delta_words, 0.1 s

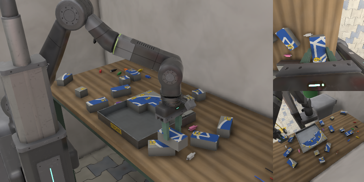R 81 594 883, 0 100 0, -75 0 -66, 48. Camera 1555, -3 43 90, 100 7 0

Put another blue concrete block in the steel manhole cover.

R left 15 up 2 away 57 cw 1 close 10
